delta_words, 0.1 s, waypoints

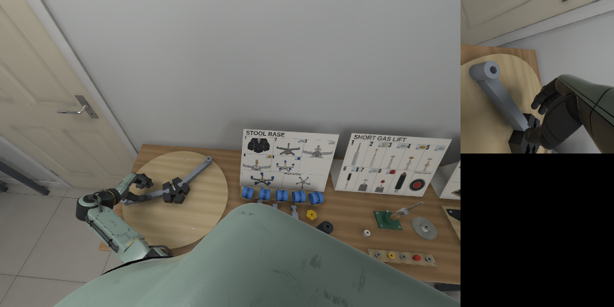R -372 853 405, 61 78 15, -20 -3 98, 40, tips 19 25 149, 31 84 150, 8 84 150, -14 49 72. Base. Head -61 54. Camera 1708, 0 81 58, 100 0 0

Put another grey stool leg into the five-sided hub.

R right 42 up 15 near 6 cw 6 open 13t500494500i500506499m500506500r500499506 E502500
